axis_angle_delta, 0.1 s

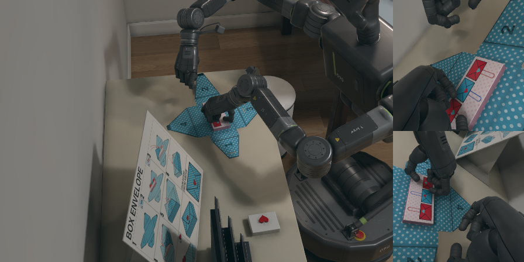R 519 -317 69, 1 8 -100, 58 81 7, 11, tips 17 29 106, 17 66 108, 6 44 74, -10 40 66, -22 39 60. L 500 -173 11, 2 -2 -100, -76 65 -3, 17, tips 17 -25 106, 17 -69 108, 6 -43 75, -10 -40 66, -21 -39 60. Camera 1109 971 1352, -29 -62 -73, -89 45 -3

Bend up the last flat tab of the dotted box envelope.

right position: 4.3 2.6 -0.9; rotation: -0.07 0.06 -1.00 20.6; gripper: 1.1; thumb: 0.0 0.0 0.0; index: 0.0 0.0 0.0; middle: 0.0 0.0 -0.1; ring: 0.0 0.0 0.0; little: 0.0 0.0 0.0
left position: -0.1 0.2 -0.8; rotation: 0.89 0.44 -0.13 0.4; gripper: 2.1; thumb: 0.0 0.4 0.2; index: -0.1 -0.2 0.2; middle: 0.0 0.0 0.0; ring: 0.0 0.0 0.0; little: 0.0 0.0 0.0
